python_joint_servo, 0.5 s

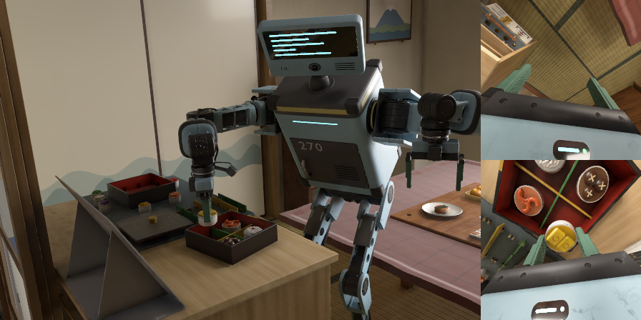R joints 122 17 -91 64 -89 90 -82, 632 -115 97, -2 0 -100, 78 62 -1, 57. L joints 142 92 -92 125 -80 105 -132, 355 446 188, 0 0 -100, -25 97 0, 110. Torso joints 335. Base. Camera 1615 773 613, -77 -59 -26, -59 80 -6
right.servo_j([2.133, 0.292, -1.581, 1.110, -1.553, 1.576, -1.425])
right.gripper.move(0.057)
left.servo_j([2.472, 1.609, -1.600, 2.181, -1.404, 1.834, -2.297])
left.gripper.move(0.110)
torso.move(0.335)
base.move(0.000, 0.000, 0.000)

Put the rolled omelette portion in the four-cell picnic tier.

right.servo_j([2.132, 0.262, -1.581, 1.065, -1.558, 1.571, -1.441])
right.gripper.move(0.053)
left.servo_j([2.472, 1.609, -1.601, 2.181, -1.404, 1.833, -2.298])
